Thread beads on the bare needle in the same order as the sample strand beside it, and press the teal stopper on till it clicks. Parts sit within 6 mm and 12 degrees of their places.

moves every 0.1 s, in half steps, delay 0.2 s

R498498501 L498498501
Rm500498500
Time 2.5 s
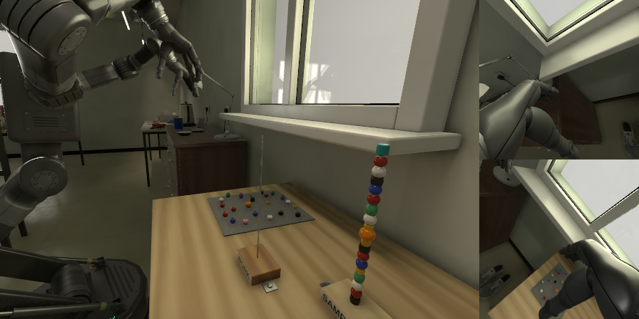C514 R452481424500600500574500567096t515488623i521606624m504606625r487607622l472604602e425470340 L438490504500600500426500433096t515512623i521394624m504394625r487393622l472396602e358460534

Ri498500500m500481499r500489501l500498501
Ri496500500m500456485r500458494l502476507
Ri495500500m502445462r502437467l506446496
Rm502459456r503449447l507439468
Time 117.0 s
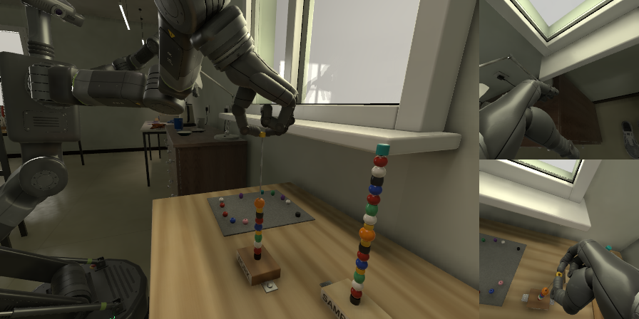C514 R510516339497595530599500511001t517534606i519556608m507544567r490542559l478540553e455494384 L438490504500600500426500433096t515512623i521394624m504394625r487393622l472396602e357460535

R496518501502500499500
R496540501
R498562501502500501500
R498572501
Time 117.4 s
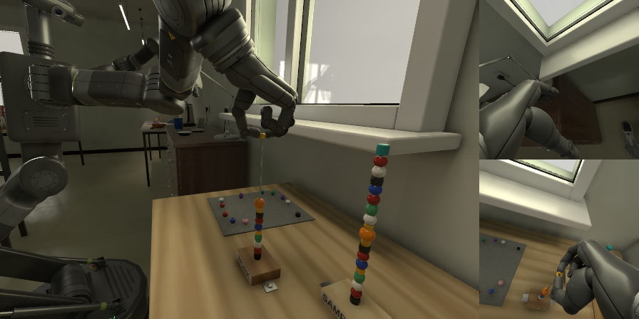C514 R510517339497595531599500511001t517534606i519557608m507544567r490542559l478540553e455494384 L438490504500600500426500433096t515512623i521394624m504394625r487393622l472396602e357460535

R496580501502500499500
R496578501
R498564501
R498544501
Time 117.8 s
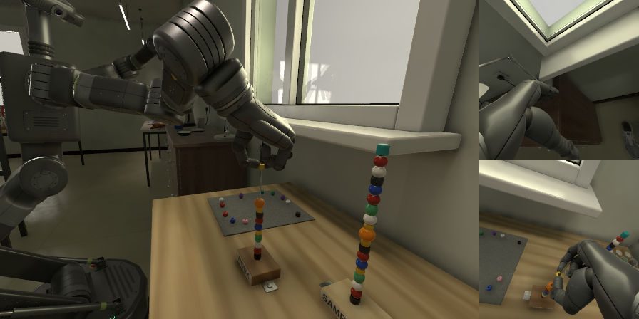C514 R510532340496595532599500511001t517534606i519557608m507544567r490542559l478540553e455502385 L438490504500600500426500433096t515512623i521394624m504394625r487393622l472396602e357460535

R498522499
R496506501
hold
hold
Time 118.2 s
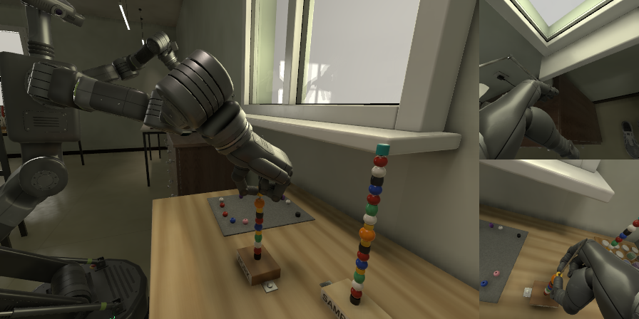C514 R510543340497594533599500510001t517534606i519557608m507544567r490542559l478540553e454507386 L438490504500600500426500433096t515512623i521394624m504394625r487393622l472396602e357460535

R498496499t501501500i500497499
R496496493i500499500
R489494476t500499500i500501500
R477496461i500502500
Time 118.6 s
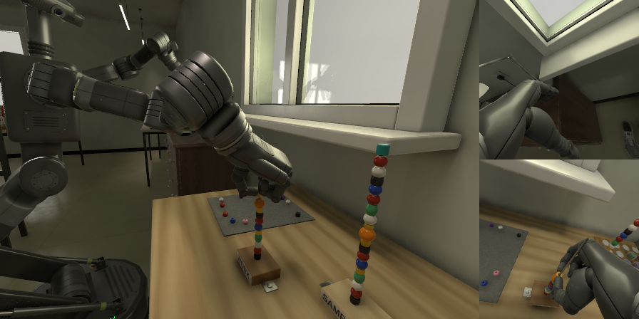C514 R510543340497595533599500511001t518534606i519556608m507544567r490542559l478540553e454507386 L438490504500600500426500433096t515512623i521394624m504394625r487393622l472396602e357460535

R442504460t499497500i500502499e494502479
R411514476t499494500i499506499m500500502r500500502l500500502
R402524514t499490501i498511499m500500505r500498503l500499504
R415530548t500493501i499510500m500500506r501498504e505528565
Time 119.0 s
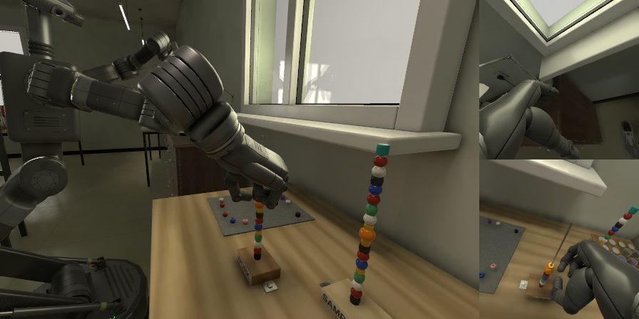C514 R505543333496595532599500511003t518533606i519558608m507544567r490542559l478540553e453507382 L438490504500600500426500433096t515512623i521394624m504394625r487393622l472396602e357460535

R449534580t500496500r500498503l501499503e512498590
R482532602m499500503r500500502l501500502e514468608
R512528613r500500502e509462609
R527524609l500500501e498480600
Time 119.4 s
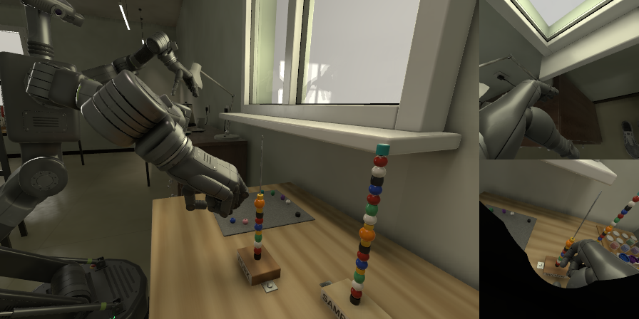C514 R489549340498595532600499510017t517524607i517569608m507544572r490539563l478539557e454511394 L438490504500600500426500433096t515512623i521394624m504394625r487393622l472396602e357460535

R540524603498500501500r500500502l500500501e489496592
R550524601498500501500e485502585
R556522593r500501501e484502571
R564522593e483500560
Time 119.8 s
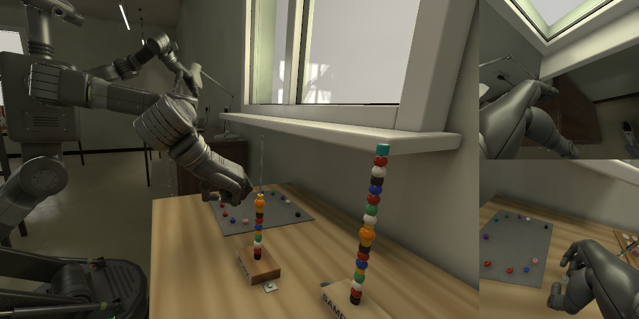C514 R494555363497595532599500510018t517524606i517570608m506543574r490539565l478539559e455506415 L438490504500600500426500433096t515512623i521394624m504394625r487393622l472396602e357460535

R568518585e481510546
R574518584
R577520579498500499500
R578522576
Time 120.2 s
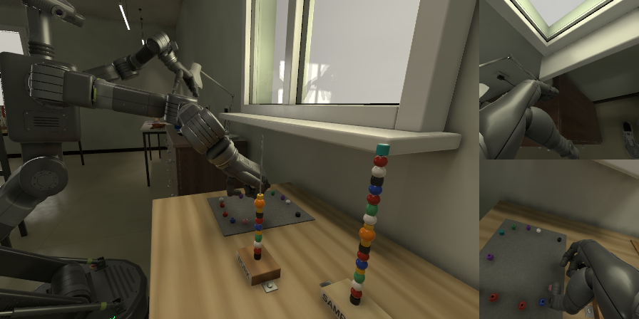C514 R508560381496595532599500510018t517524606i517570608m506543574r490540566l478539559e451506428 L438490504500600500426500433096t515512623i521394624m504394625r487393622l472396602e357460534

R580520574
R577522572
R569522564e505506486
R558524553e507506480
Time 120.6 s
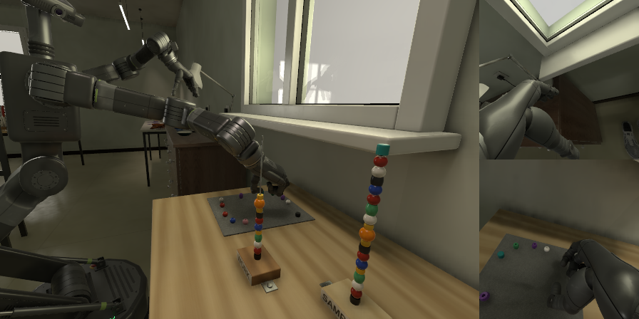C514 R522565395496595531599501511018t517524606i517570608m506543574r490540566l478539559e449509431 L438490504500600500426500433096t515512623i521394624m504394625r487393622l472396602e357460534

R541522537
R522518519
R508510506
R501500502
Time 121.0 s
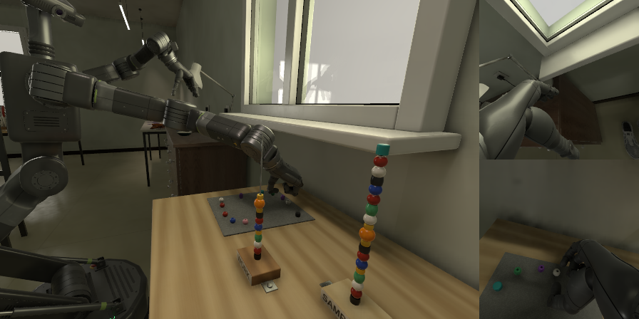C514 R537571409496595531599501511018t517524606i517570608m506543574r490540566l478539559e450510428 L438490504500600500426500433096t515512623i521394624m504394625r487393622l472396602e357460534

hold
hold
R507516496t500505500i500495500
R517532495
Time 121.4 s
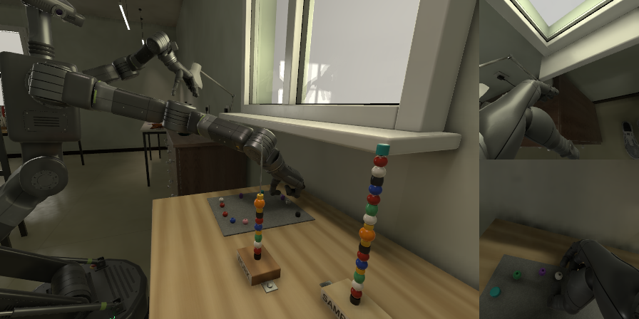C514 R538573410497595531599500510018t517524606i517570608m506543574r490540566l478539559e450511427 L438490504500600500426500433096t515512623i521394624m504394625r487393622l472396602e357460534

R515536494i500495500
R506524498i501495500
R498512501i501495500
R496502501t501502500i501495500
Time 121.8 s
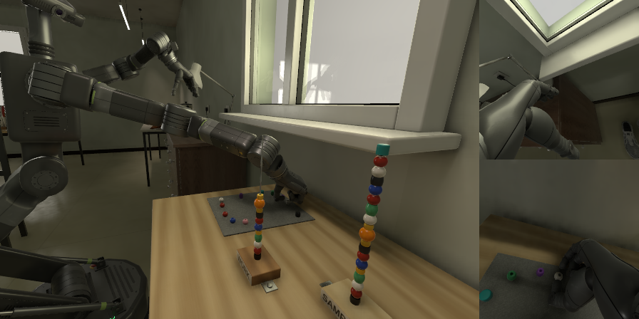C514 R541578409497595531599500511011t517529606i517566608m506543574r490540566l478539559e451514422 L438490504500600500426500433096t515512623i521394624m504394625r487393622l472396602e357460534

R496498499t500503500i500495500
Rt500504500i500495500
Rt500504500i500495500
Rt500500499i500499499
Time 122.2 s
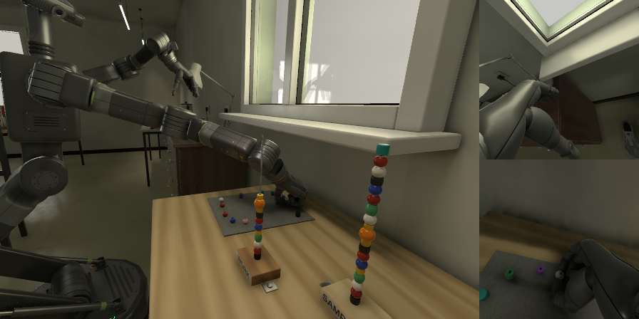C514 R541580409497595531599500510006t517531606i518560608m506543574r490540566l478539559e451515421 L438490504500600500426500433096t515512623i521394624m504394625r487393622l472396602e357460535

Rt501501499i501497498m500500498r500500498l501500498
Rm501500497r500500497
Rt501503499i501496499l501500497
Rm500500497r500500497
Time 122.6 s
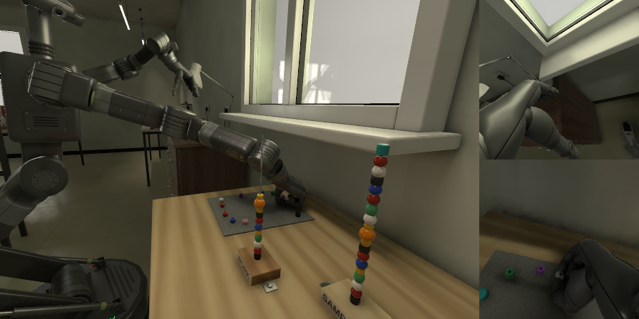C514 R541580409497595531599500510004t517531606i518558608m506543573r490540565l479539559e451515421 L438490504500600500426500433096t515512623i521394624m504394625r487393622l472396602e357460534

R496486499t499503499m500500497r500500497l500500498
R493472496i500496498m500500497l500500498
R481452484m500500497r500501498l500501498
R466440468e502468524
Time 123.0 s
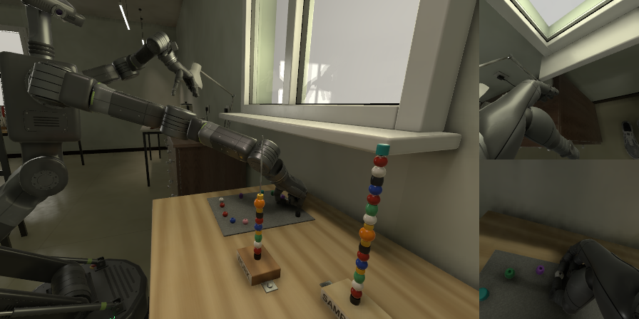C514 R541580409497595531599500510003t518533606i519558609m506543569r490540562l479539556e451515421 L438490504500600500426500433096t515512623i521394624m504394625r487393622l472396602e357460534

R449440449
R437448434
R430456424
R433458421e507486488
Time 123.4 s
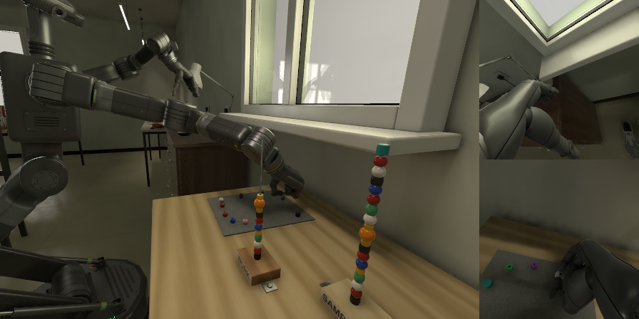C514 R535570403497595531599500510003t517533607i518558608m506543566r490541560l479540554e451510427 L438490504500600500426500433096t515512623i521394624m504394625r487393622l472396602e357460534

R442450422e514478476
R455436423
R468424428
R481412430
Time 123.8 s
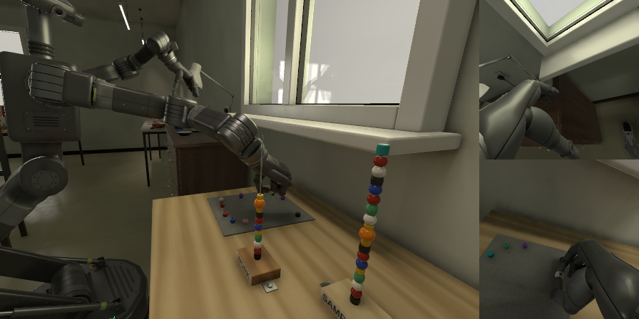C514 R522561387498595531599499510003t517533607i518558608m506543566r490541560l479540554e452506426 L438490504500600500426500433096t515512623i521394624m504394625r487393622l472396602e357460534

R492408438
R497404441
R495408441e513450441
R491410436e510448437
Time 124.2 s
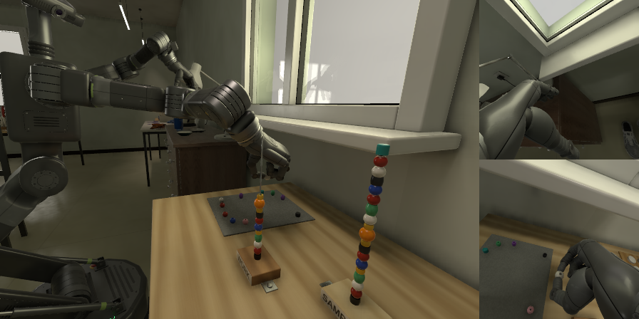C514 R518544373497595530599500510003t517533607i518558608m506543566r490541560l479540554e455499418 L438490504500600500426500433096t515512623i521394624m504394625r487393622l472396602e357460534

R486414431
R481418429
R475422424
R471430421
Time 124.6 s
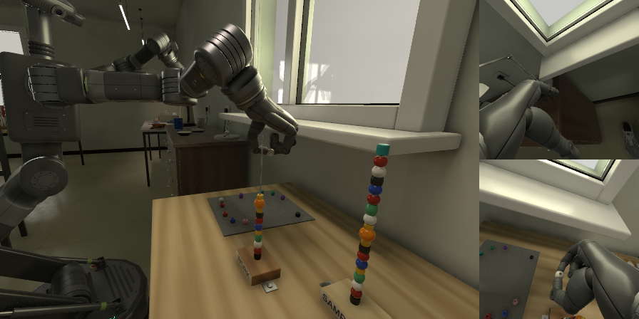C514 R517526360497595530599500510003t517533607i518558608m506543566r490541560l479540554e457489406 L438490504500600500426500433096t515512623i521394624m504394625r487393622l472396602e357460535

R471448431
R475468447
R485490467
R491506484
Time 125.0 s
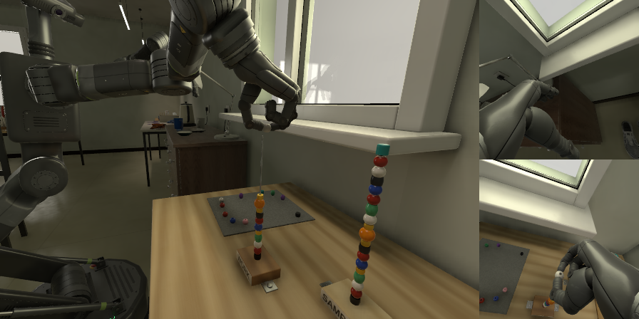C514 R512513344497595530599500510003t517533607i518558608m506543566r490541560l479540554e456482391 L438490504500600500426500433096t515512623i521394624m504394625r487393622l472396602e357460535

hold
hold
hold
hold
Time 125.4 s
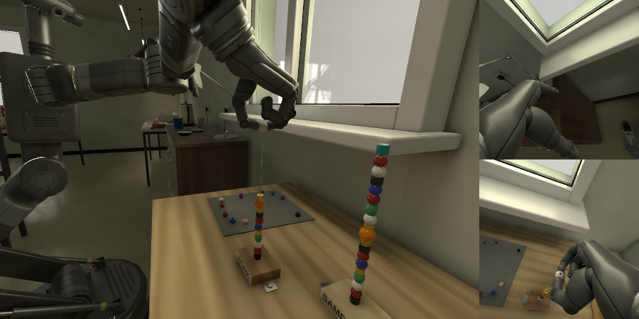C514 R510513340497595531599500510003t517533607i518558608m506543566r490541560l479540554e455482387 L438490504500600500426500433096t515512623i521394624m504394625r487393622l472396602e357460535

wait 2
R498502499
R498506499
R496508499
R496508501
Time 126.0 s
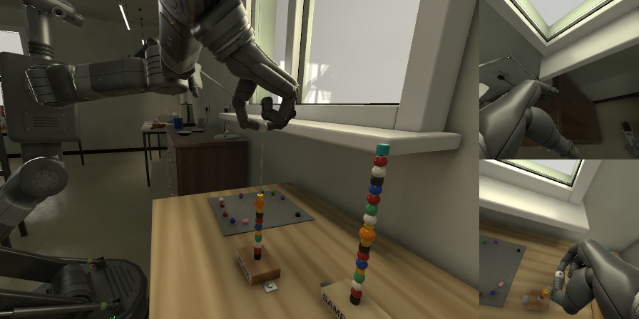C514 R510513340497595531599500510003t517533607i518558608m506543566r490541560l479540554e456482387 L438490504500600500426500433096t515512623i521394624m504394625r487393622l472396602e357460535

R497506503
R498506501
hold
hold
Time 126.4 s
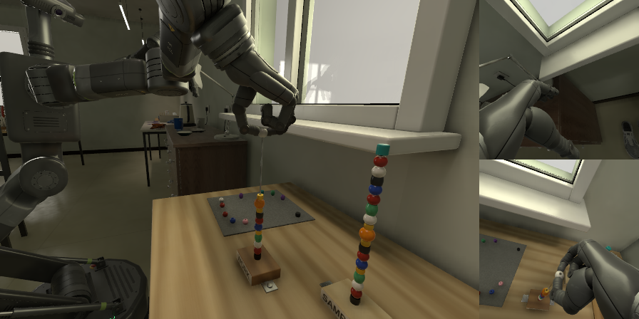C514 R510515340497595531599500510003t517533607i518558608m506543566r490541560l479540554e456483387 L438490504500600500426500433096t515512623i521394624m504394625r487393622l472396602e357460535

hold
hold
hold
R496524501502500499500
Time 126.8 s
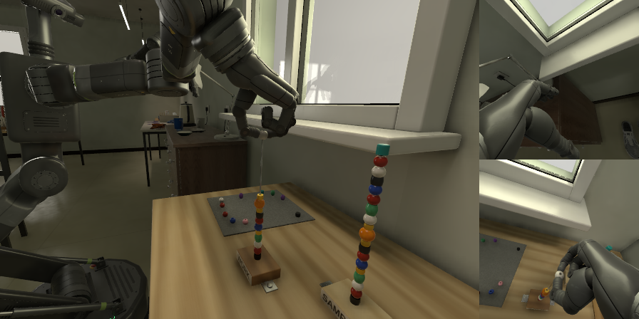C514 R511516339497595531599500510003t517533607i518558608m506543566r490541560l479540554e456484387 L438490504500600500426500433096t515512623i521394624m504394625r487393622l472396602e357460535

R494554502e502522501
R496584501502500501500e502534499
R498596501e500542500
R498588501e499540498
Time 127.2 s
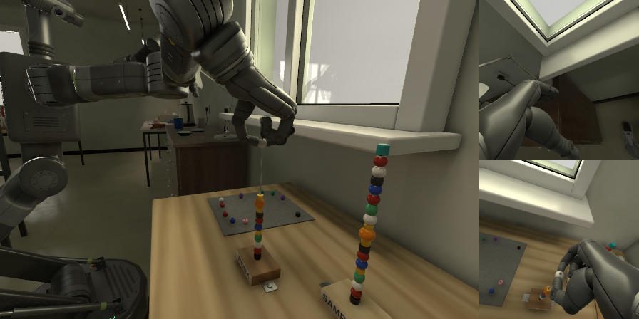C514 R510521340497595532599500510003t517533607i518558608m506543566r490541560l479540554e456486387 L438490504500600500426500433096t515512623i521394624m504394625r487393622l472396602e357460535

R496564501
R496532501
hold
hold
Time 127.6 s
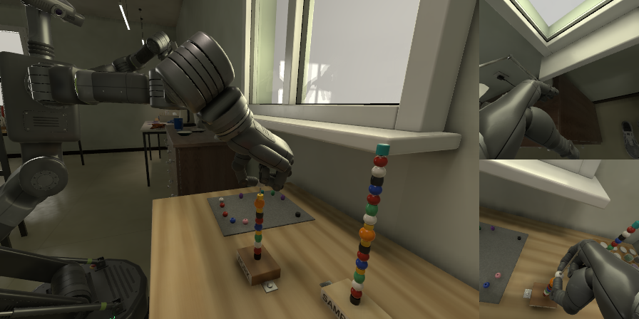C514 R510539340496595532599500511003t517533607i518558608m506543566r490541560l479540554e456493388 L438490504500600500426500433096t515512623i521394624m504394625r487393622l472396602e357460535

hold
R498496499t500501499i500498499
R497496495t500501500i500499500
R490496478t500499500i500501500
R477496461t500498500i500502500
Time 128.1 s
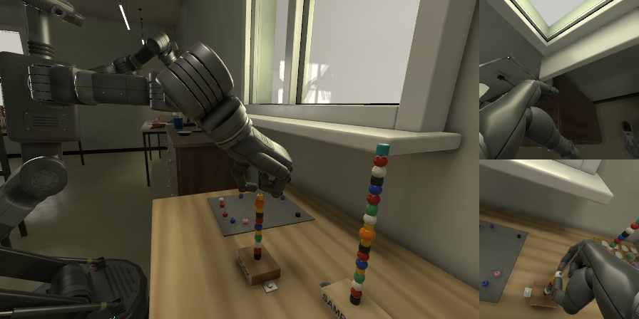C514 R510541340496595532599500511003t517533607i518558609m506543566r490541560l479540554e456494388 L438490504500600500426500433096t515512623i521394624m504394625r487393622l472396602e357460535

R443504457t500497500i500502499
R412514474t500496500i500505499m500500501r500500501l500500501
R403522509499498498500t499492500i499509499m500500504r500500502l500500502
R414528544498496499500t500495500m500500506r500498503l500500503e509504558
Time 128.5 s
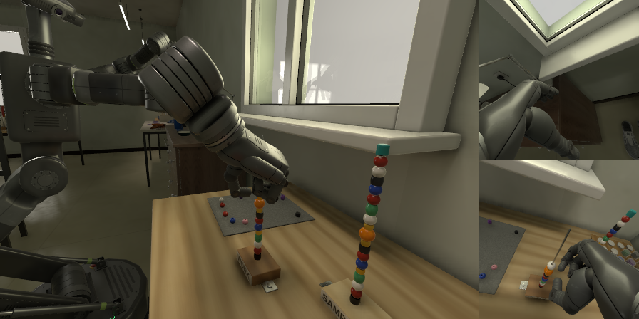C514 R505541333496595532599500511006t518531607i518560609m506543566r490541560l479540554e455495383 L438490504500600500426500433096t515512623i521394624m504394625r487393622l472396602e357460535

R448532578494494500500t500497500m500500505r500498503e511492580
R481530600494492500500m500500504r500499503e507494595
R509526609494490500500l500500502e500506601
R521526608494490500500e493510599
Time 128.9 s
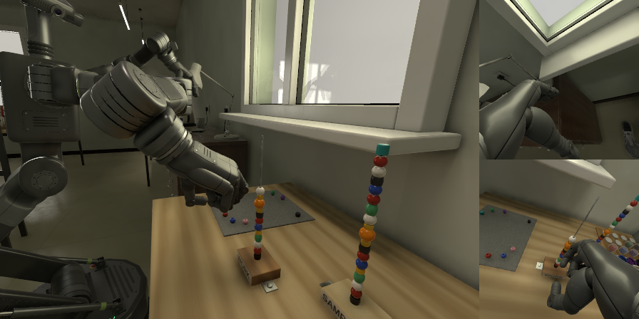C514 R489547340497595530599499512016t517525607i517569608m506543572r491539563l479540557e457496394 L438490504500600500426500433096t515512623i521394624m504394625r487393622l472396602e357460535

R528524606494490500500r499501501l500499501e489510596
R532522603492492500500r499501501l500499501e483508591
R538520604492492500500
R540520603493492498500
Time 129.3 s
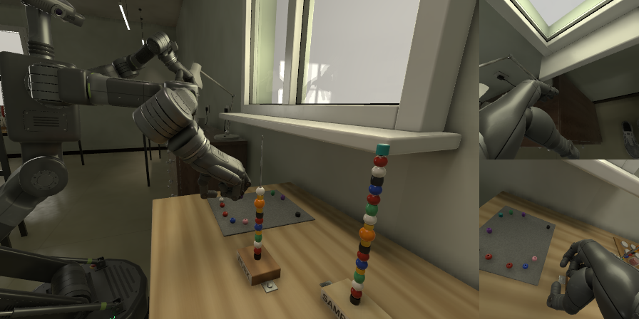C514 R493553362496597525598499519017t517525607i517569608m506543574r490539565l479540559e456497415 L438490504500600500426500433096t515512623i521394624m504394625r487393622l472396602e357460535

R541520601493492498500
R545520598493492498500e472506565
R549518599493492498500e472504557
R551518596493492498500e474506548
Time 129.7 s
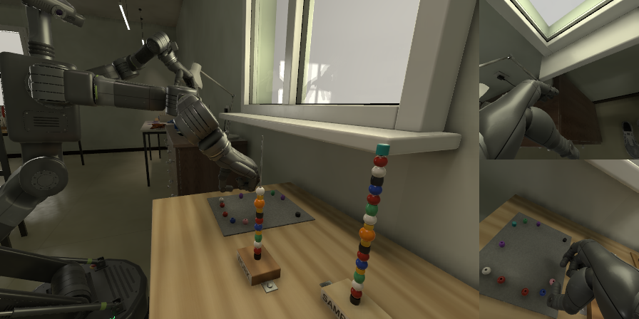C514 R501558382495598520597500524017t517525607i517569608m506543574r490540566l478539559e451499432 L438490504500600500426500433096t515512623i521394624m504394625r487393622l472396602e358460534

R550520594495494497500e475510540
R552522594496496499500e480512532
R554522593498498499500e483512523
R553522589498498499500e488514516
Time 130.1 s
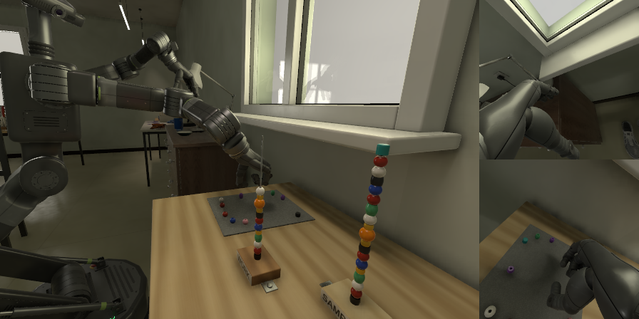C514 R512563402495599515596500529017t517525607i517569608m506543574r490540566l478539559e445500443 L438490504500600500426500433096t515512623i521394624m504394625r487393622l472396602e358460534

R546522581e492514508
R537524567
R525522545
R514520527
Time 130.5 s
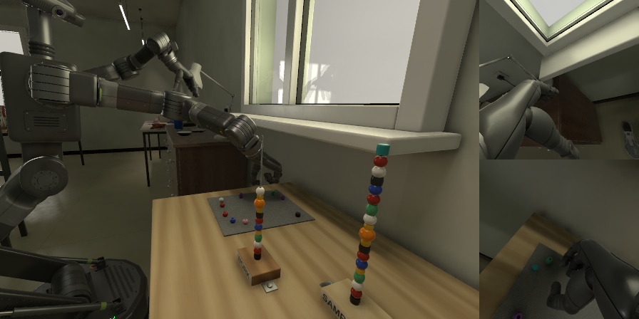C514 R523568420495599513595501531017t517525607i517569608m506543574r490540566l478539559e442503447 L438490504500600500426500433096t515512623i521394624m504394625r487393622l472396602e358460534

R505510511
hold
hold
hold
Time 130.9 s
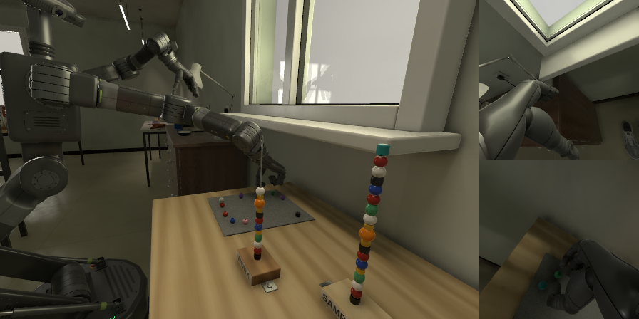C514 R527572427495599513595501531017t517525607i517569608m506543574r490540566l478539559e442506446 L438490504500600500426500433096t515512623i521394624m504394625r487393622l472396602e358460534

R512516497t500505500i500495500
R523532494
R519536493i501495500
R505524497t500502500i501495500
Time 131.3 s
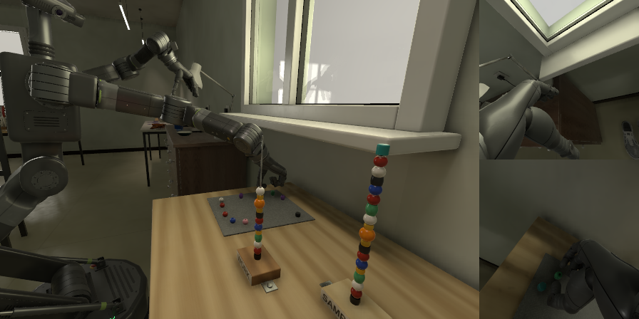C514 R529575427495599513595500531013t517527607i517567608m506543574r490540566l478539559e442507445 L438490504500600500426500433096t515512623i521394624m504394625r487393622l472396602e358460534

R498512501i501495500
R496502501t500502500i500495500
Rt500503500i500495500
Rt500504500i500495500
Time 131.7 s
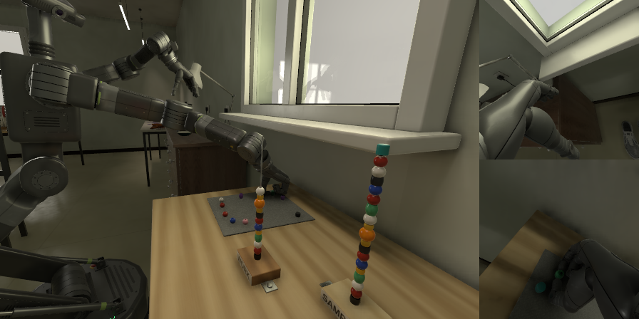C514 R531580427495599513595500531007t517530607i518561608m506543574r490540566l478539559e444511441 L438490504500600500426500433096t515512623i521394624m504394625r487393622l472396602e358460534

Rt500500499i500499499
Rt500501498i500498498m500500499r500500499l501500499
R498498501t501502498m500500497r500500497l501500497
Rt501503499i501497499
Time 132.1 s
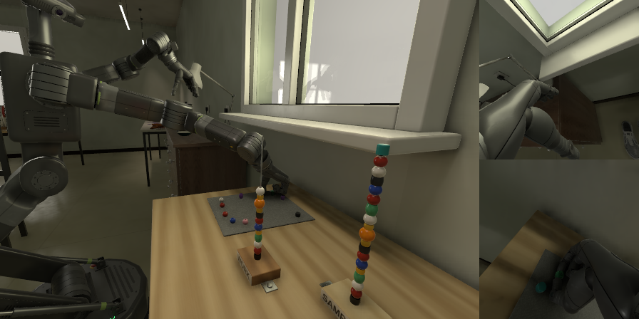C514 R531580427495599513595500531004t517531607i518558608m506543574r490540566l478539559e444511441 L438490504500600500426500433096t515512623i521394624m504394625r487393622l472396602e358460534

Rm500500497r500500497
R498494499m500500497r500500497l500500498
R497486497m500500497l500500498
R494472493i500496498m500500497r500501498l500501498
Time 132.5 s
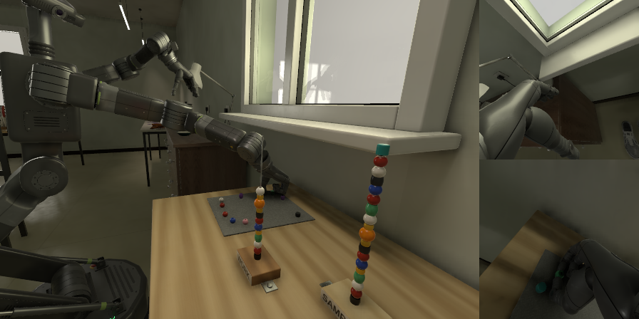C514 R531580427495599513595500531003t518533606i519558608m507543570r490540562l479540556e444511441 L438490504500600500426500433096t515512623i521394624m504394625r487393622l472396602e358460534

R484450479e503468510
R475430459
R463426438500502500500m500501499r500501499
R454432421500504500500
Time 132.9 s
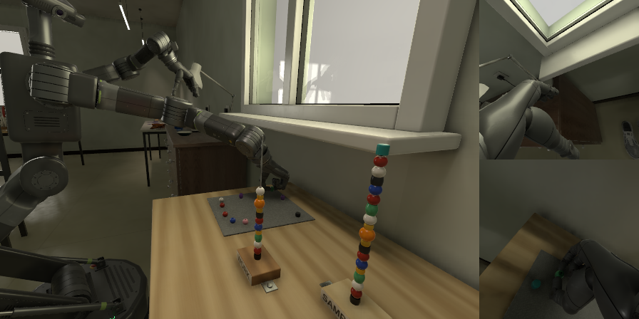C514 R530573423496599513595500531003t518533606i518558608m507543567r490541560l478541554e444508443 L438490504500600500426500433096t515512623i521394624m504394625r487393622l472396602e358460534

R449438410500506500500e510468491
R450444406500506500500e516468481
R452444405501508502500
R456440406501508502500
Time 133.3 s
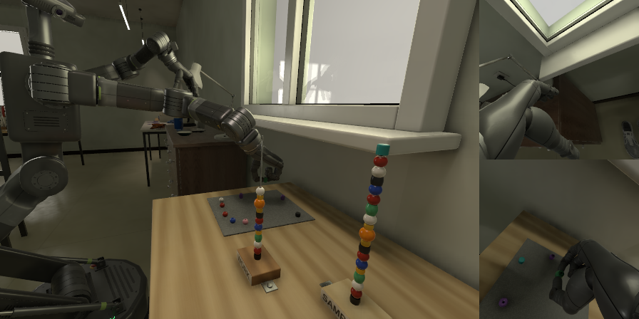C514 R521560407497599513596499527003t518533606i518558608m507544566r490541559l478541554e445500443 L438490504500600500426500433096t515512623i521394624m504394625r487393622l472396602e358460534

R463434407500508500500
R470430404500510500500
R482424410501510502500e524460444
R491420413500510500500e523456440
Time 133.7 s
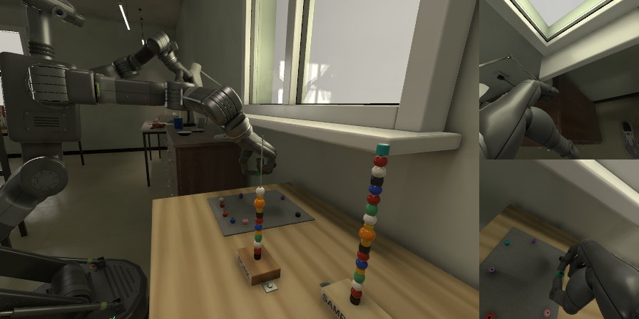C514 R513550390497599514597500523003t518533606i518558608m507544566r490541559l478541554e449494437 L438490504500600500426500433096t515512623i521394624m504394625r487393622l472396602e358460534

R500414413500510500500e520456437
R502416417500510500500e519462431
R502414415500508500500e515458424
R498420414500506500500
